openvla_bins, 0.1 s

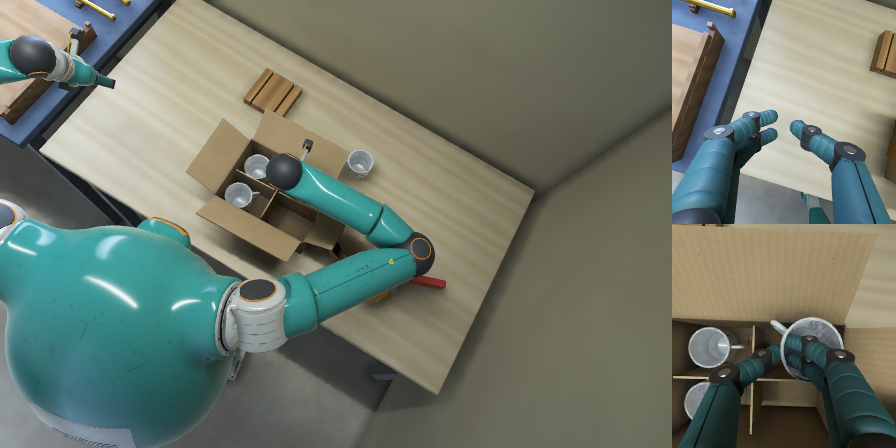R -83 -112 1176, 7 -5 100, 92 39 -5, 0, tips 0 -9 145, 12 8 147, -12 7 146. L -539 -326 1106, 2 -11 99, 96 29 1, 13, tips 0 15 145, 12 -15 147, -12 -14 147. Base. Camera 1991, 11 -30 -95

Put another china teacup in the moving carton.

127 133 139 128 128 128 0 128 128 128 128 128 128 128 128 128 128 128 128 128 128 128 25 128 128 128 128 128 128 128 128 128 128 128 128
